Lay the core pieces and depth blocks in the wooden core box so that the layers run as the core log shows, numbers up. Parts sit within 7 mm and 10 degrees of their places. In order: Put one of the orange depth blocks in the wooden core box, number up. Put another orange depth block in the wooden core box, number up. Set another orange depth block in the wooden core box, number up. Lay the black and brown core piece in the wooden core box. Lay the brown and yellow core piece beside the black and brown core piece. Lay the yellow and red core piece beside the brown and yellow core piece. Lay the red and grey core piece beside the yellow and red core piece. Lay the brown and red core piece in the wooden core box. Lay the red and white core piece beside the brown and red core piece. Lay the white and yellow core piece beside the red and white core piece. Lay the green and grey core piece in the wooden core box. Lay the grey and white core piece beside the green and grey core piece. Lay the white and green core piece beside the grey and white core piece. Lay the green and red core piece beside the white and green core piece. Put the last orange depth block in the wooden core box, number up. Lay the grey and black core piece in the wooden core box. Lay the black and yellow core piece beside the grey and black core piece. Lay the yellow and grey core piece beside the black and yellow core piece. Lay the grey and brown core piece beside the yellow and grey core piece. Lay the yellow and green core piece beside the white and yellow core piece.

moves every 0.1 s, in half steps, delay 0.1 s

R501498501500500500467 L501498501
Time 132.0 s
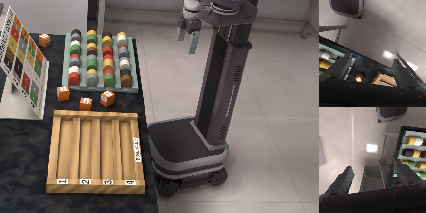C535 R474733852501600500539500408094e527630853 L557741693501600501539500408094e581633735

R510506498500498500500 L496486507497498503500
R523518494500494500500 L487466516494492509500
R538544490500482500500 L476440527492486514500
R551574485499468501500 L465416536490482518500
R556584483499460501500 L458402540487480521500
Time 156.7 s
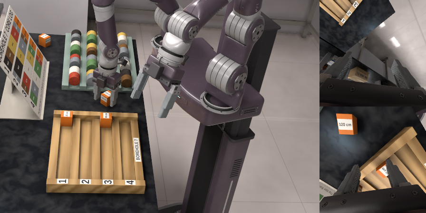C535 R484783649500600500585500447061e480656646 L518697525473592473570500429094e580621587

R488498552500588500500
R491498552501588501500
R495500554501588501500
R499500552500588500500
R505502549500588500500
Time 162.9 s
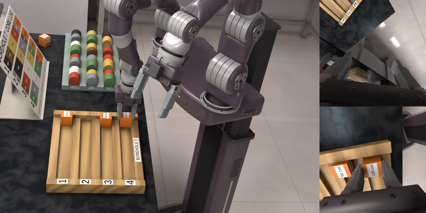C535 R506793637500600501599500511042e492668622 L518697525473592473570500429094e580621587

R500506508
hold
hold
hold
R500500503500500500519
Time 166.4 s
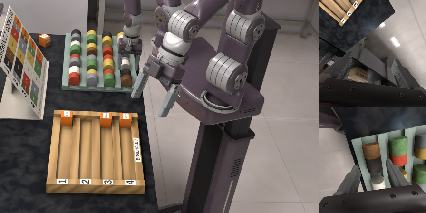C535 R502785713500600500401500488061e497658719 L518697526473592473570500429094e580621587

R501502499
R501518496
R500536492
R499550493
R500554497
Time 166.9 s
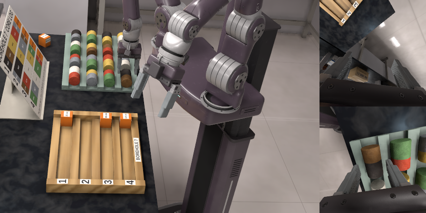C535 R502791712500600500401500488061e495663720 L518697526473592473570500429094e580621587

R500536500
R501514499
R501504499
hold
hold
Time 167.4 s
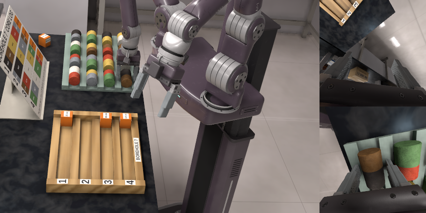C535 R502799712500600500401500488061e493673723 L518697526473592473570500429094e580621587

R501498499500500500472
hold
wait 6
R500498497
hold
hold
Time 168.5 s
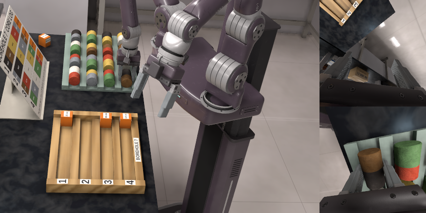C535 R502798712500600500401500488047e492673723 L518697526473592473570500429094e580621587

R501478499
R501454496
R498428490
R496412476500498500500
R484426442500488500500
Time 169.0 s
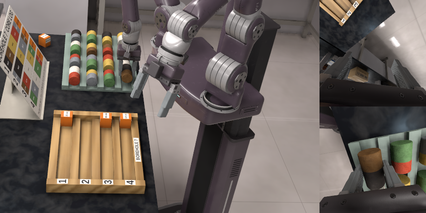C535 R502789711500600500401500488047e495663719 L517697526473592473570500429094e580621587

R472452405499474501500
R465476387499452501500e447480383
R464490380497434500500e458492366 Le501504501
R465496379497424500500e466496360
R466496380497418500500e476498364
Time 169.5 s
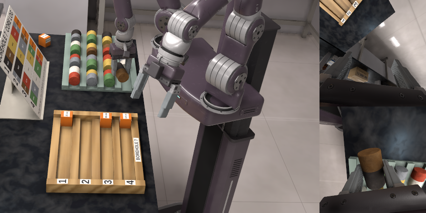C535 R494778687500600501410501456047e486651689 L517697526473592472570499429094e580622587

R465496379497414500500e490498370
R465498379497412500500e505496378
R465498379497412500500
R464498380497414500500
R462496379497414500500
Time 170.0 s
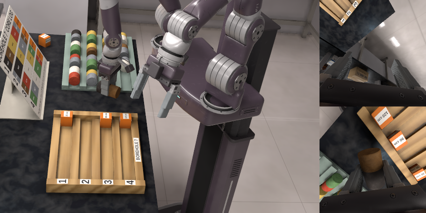C535 R485778654500600502470502405047e484650653 L517697525473592473570500429094e580621587

R462496379497412500500
R461496380499412501500
R462496379499412501500
R466496377497414500500
R466496377497414500500
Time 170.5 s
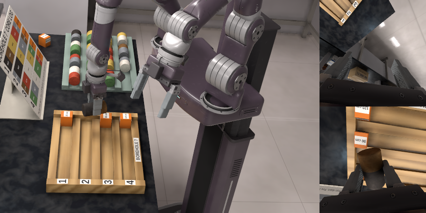C535 R475778621500600501549501413047e490653633 L518697525473592473570500429094e580621587

R464496377499412501500
R464496377499414501500
R465496379497416500500
R465498379497420500500
R465504382496438501500
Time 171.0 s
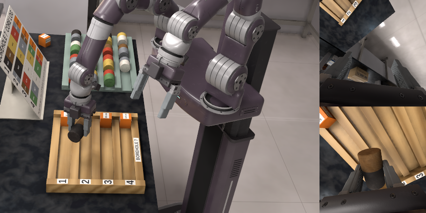C535 R466778588501600501597500476047e492663618 L518698525473592473570500429094e580621587

R466512391497458503500
R477520421497476503500
R488524455
R494514480
R499502496
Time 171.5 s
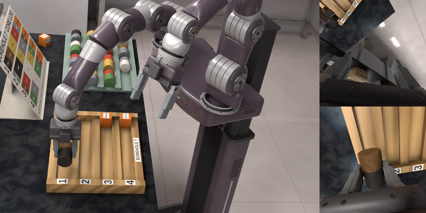C535 R459782563500600501599500511047e491682608 L517698525473592473570500429094e580621587

hold
hold
hold
hold
R499496504
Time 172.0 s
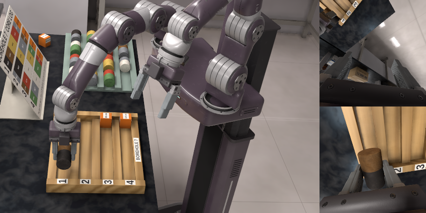C535 R458783563500600500599500511047e491683608 L518698525473592473570500429094e580621587

hold
hold
hold
R500510506499498499500
R500524506
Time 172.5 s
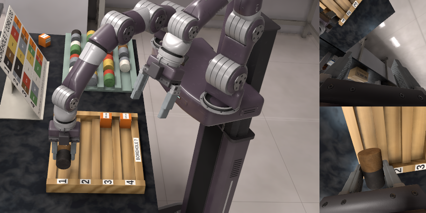C535 R458783563500600500599500511047e491683608 L518698525473592473570500429094e580621587

R499540504
R500552503
R500552503
R501542501
R501524499
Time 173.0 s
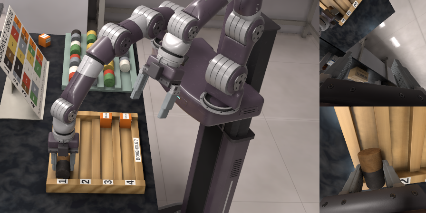C535 R458796563501600500599499511047e490693607 L518698525473592473570500429094e580621587

R503510494
hold
hold
hold
hold
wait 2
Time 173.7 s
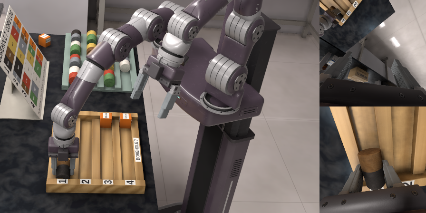C535 R458799562500600500599500511047e490697606 L518698525473592473570500429094e580621587

hold
R501498504500500500514
hold
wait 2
R501486501
R501466501
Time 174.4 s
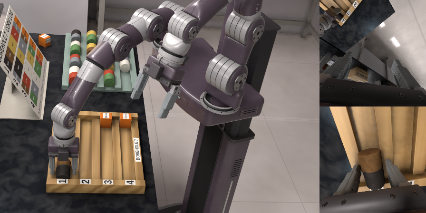C535 R458799562500600500599500511061e490697606 L518698525473592473570500429094e580621587

R502446518
R502430544500502500500
R502436578500512500500
R504460610500524500500
R503482629501538499500
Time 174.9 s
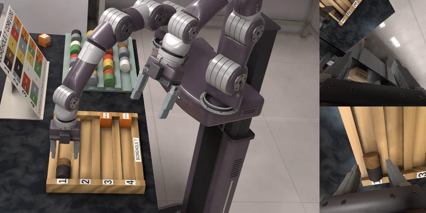C535 R458785571500600499600500508061e489679611 L518698525473592473570500429094e580621587

R503494634501552499500
R504500636501562499500
R504500636503568497500
R504500636503570497500
R504500636501572499500
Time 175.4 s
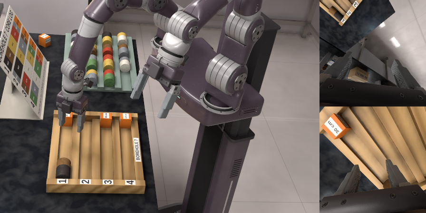C535 R458783606500600499591499459061e484664628 L518698525473592473570500429094e580621587

R504500636503572500500e468478572 Le500502500
R504500636503570500500
R503502634501570499500
R504502636501572499500
R507500636503572500500
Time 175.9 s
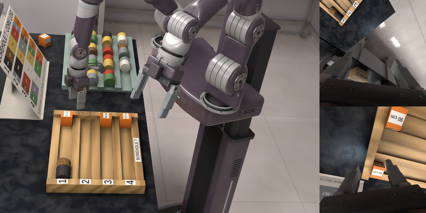C535 R458783643500600498546499411061e476658650 L517698525473592473570500429094e580622587

R505500634503570500500
R505500634501570499500
R507500636501572499500
R505500637503572500500
R504500636503570500500
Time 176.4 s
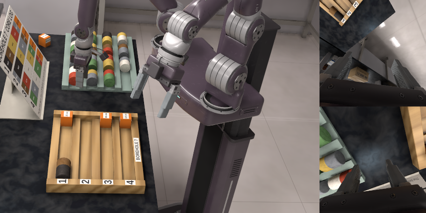C535 R459783679501600498481499402061e474657678 L517697525473592473570500429094e580622587

R505500634501570499500
R505500634501570499500
R505500634503570500500
R505500634503572500500
R505500634503570500500
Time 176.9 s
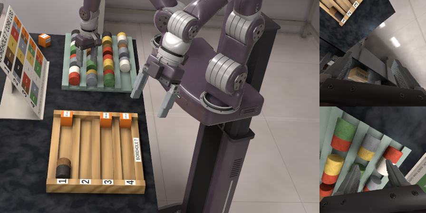C535 R459784715500600498424499435061e480660704 L517697526473592473570500429094e580622587

R505498634503564500500
R505500631501554499500
R504502630501540499500
R504508610503526500500
R504512576
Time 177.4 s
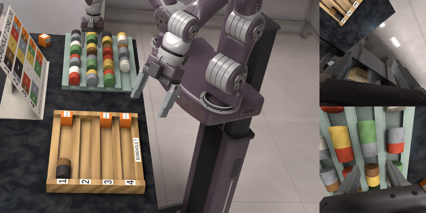C535 R460784751500600497401500483061e487669723 L518697526473592473570500429094e580622587

R503510542503504500500
R502504516
R500500503
hold
hold
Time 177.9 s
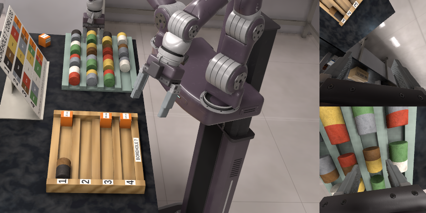C535 R460786762500600498401500489061e489676728 L518697526473592473570500429094e580621587

hold
hold
R501500496
R501498493
R501498496
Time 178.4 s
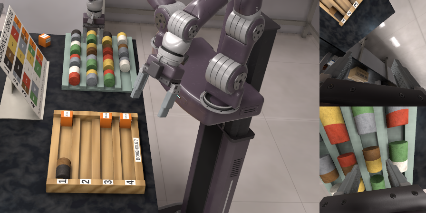C535 R460787762500600499401500489061e489676728 L518697526473592473570500429094e580622587

hold
hold
R501514499503500500500
R501534499
R499546499
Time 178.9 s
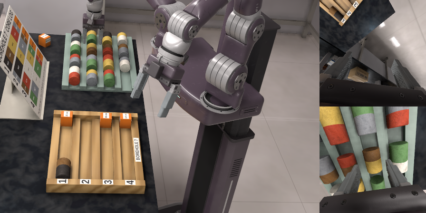C535 R460788761500600499401500488061e488676728 L518697526473592473570500429094e580621587

R500548500
R501534499
R501514499
hold
R501498499
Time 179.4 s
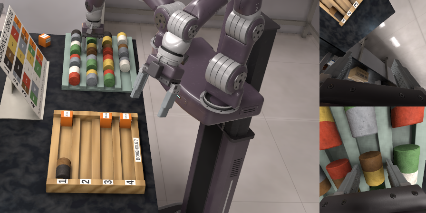C535 R460798761501600500401500489061e487685729 L517697526473592473570500429094e580621587

hold
R501500499500500500472
hold
hold
hold
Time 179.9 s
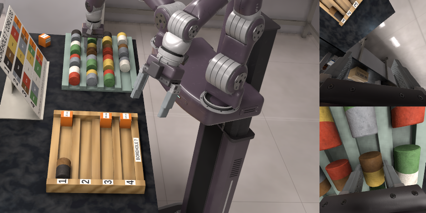C535 R460799761500600500401500489047e487685729 L518697526473592473570500429094e580621587

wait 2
R501478499
R503456497
R501428490
R500410477
R498422442
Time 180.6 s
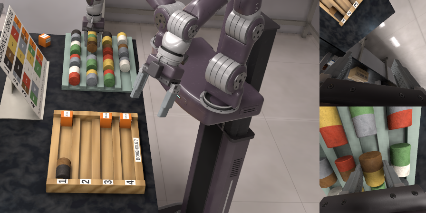C535 R460788760500600500401500489047e488677728 L517697526473592473570500429094e580622587

R498448405
R496472384
R497488377
R497496374
R497498374
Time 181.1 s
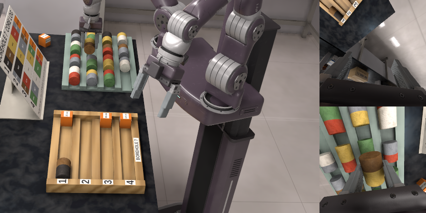C535 R459778733500600501401500489047e486660713 L517697525473592473570500429094e580622587

R499498373
R499496373
R497496374
R497498374
R499498373
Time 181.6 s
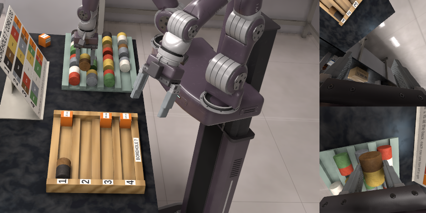C535 R458778699501600501401501489047e480654693 L517697526473592473570499429094e580622587

R499498373
R499498373
R497498371
R497498371497500500500e492500408 Le500502500
R497498374
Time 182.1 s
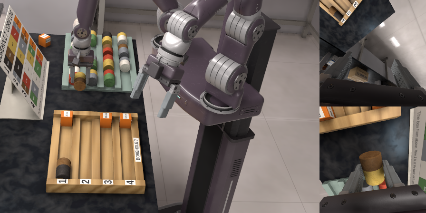C535 R458778664501600501401501489047e477653668 L517697525473592473570500429094e580622587

R497498374
R499498373
R499496373
R497496374
R497498374
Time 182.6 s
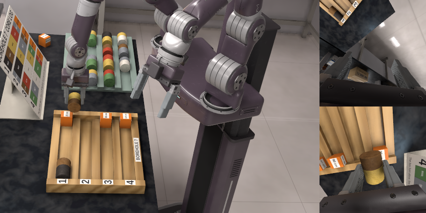C535 R457778630501600502401501489047e479655644 L517697525473592473570500429094e580622587

R497498374
R497498374
R499500376
R497504377
R498510385
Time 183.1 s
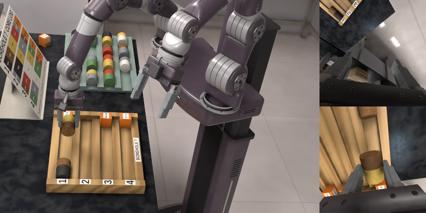C535 R456779596501600502401501489047e485663625 L518697525473592473570500429094e580622587

R499520418
R500524455
R500514480
R501502496497500500500
hold
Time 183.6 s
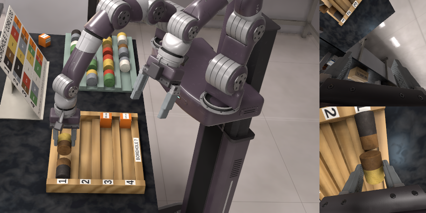C535 R456784581500600501401501489047e487674615 L518698525473592473570500429094e580622587

hold
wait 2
R500496503
R500496506
hold
hold
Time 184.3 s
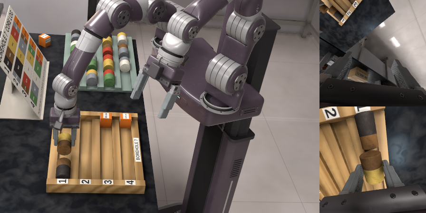C535 R456784581501600500401501489047e487674615 L518698525473592473570500429094e580622587

hold
R500510503
R500524506500502500500
R500534506
R501540504499500501500
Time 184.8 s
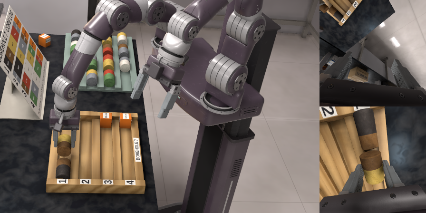C535 R456787582501600501401501489047e486676615 L518698525473592473570500429094e580622587

R501538501
R501532501
R501520499
R503510494
hold
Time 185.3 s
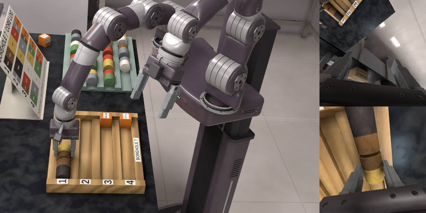C535 R456797582500600500401500489047e485684613 L518698525473592473570500429094e580622587

hold
hold
R501500501500500500515
hold
hold
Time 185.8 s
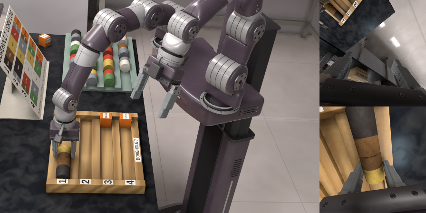C535 R456797581500600500401500489062e485685613 L518698525473592473570500429094e580622587

hold
R500494503
R500476503
R503456508
R509442537
R513440572
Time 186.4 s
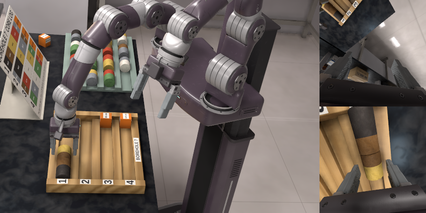C535 R456792581500600500401500489062e485680614 L517698525473592473570500429094e580622587

R518458604
R521480624
R522492631
R524498633
R524500633
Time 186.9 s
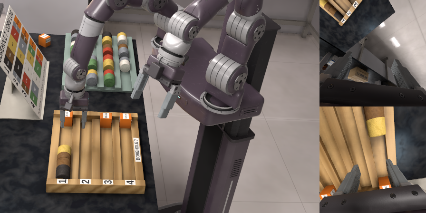C535 R460783609500600499401500489062e484662628 L518697525473592473570500429094e580622587

R524500633
R524500633
R524500633503500500500
R525500634e471492589 Le500502500
R525500634e467494599 Le500504500
